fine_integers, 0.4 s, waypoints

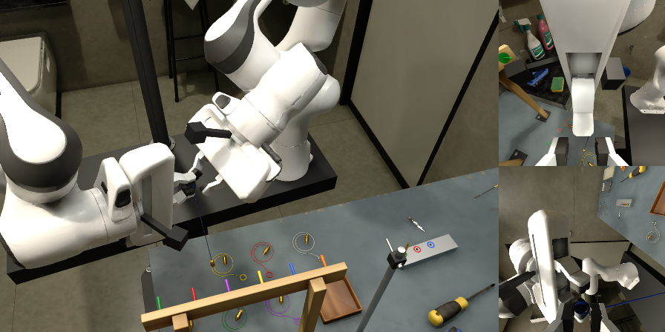R 422 -14 393, -22 96 -18, 5 -17 -98, 16. L 417 13 391, 19 -79 -58, -97 -23 0, 28. Camera 895 -75 970, -62 23 -75, 34 94 0
42189,-1449,39266,-17397,-2034,1621,1592,41654,1285,39118,18598,-14776,9656,2792

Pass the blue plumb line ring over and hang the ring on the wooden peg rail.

42198,-1470,39267,-17395,-2032,1618,999,41725,626,39216,18597,-14763,9672,2792
